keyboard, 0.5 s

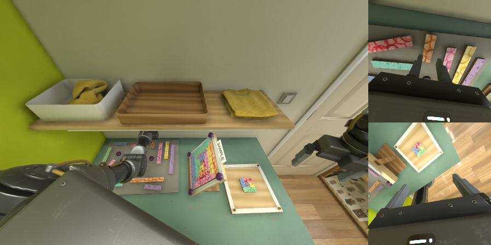R 421 373 175, 0 100 0, 91 0 -41, 110. L -242 769 571, 0 100 -1, 100 -1 -9, 35. Base. Head 24 44. Camera 827, 0 69 72, 100 0 0

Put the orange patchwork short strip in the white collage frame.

L> a2 f5
